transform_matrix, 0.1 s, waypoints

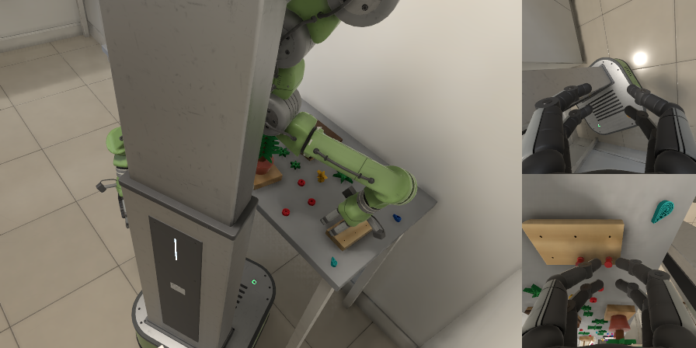R 114 -307 826, 15 31 -94, -91 42 0, 19, tips 18 -18 146, 18 17 146, -18 17 147, -18 -17 146. L -29 273 600, -33 -26 -91, 54 74 -41, 50, tips 18 33 147, 18 -33 147, -18 -33 147, -18 33 147. Base. Camera -561 -285 1630, 66 20 -73, 43 -89 13
right matrix: -0.393 -0.907 0.149 0.114 -0.852 0.420 0.313 -0.307 -0.347 -0.004 -0.938 0.826; gripper: 0.019; thumb: 0.018 -0.018 0.146; index: 0.018 0.017 0.146; middle: -0.018 0.017 0.147; ring: -0.018 -0.017 0.146
left matrix: -0.773 0.540 -0.333 -0.029 0.626 0.736 -0.257 0.273 0.106 -0.407 -0.907 0.600; gripper: 0.050; thumb: 0.018 0.033 0.147; index: 0.018 -0.033 0.147; middle: -0.018 -0.033 0.147; ring: -0.018 0.033 0.147
base: 0.000 0.000 0.000

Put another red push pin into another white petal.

right matrix: -0.382 -0.913 0.143 0.114 -0.856 0.408 0.318 -0.307 -0.349 -0.001 -0.937 0.823; gripper: 0.018; middle: -0.018 0.017 0.146; ring: -0.018 -0.016 0.146
left matrix: -0.777 0.535 -0.332 -0.029 0.620 0.739 -0.262 0.273 0.105 -0.409 -0.906 0.600; gripper: 0.049
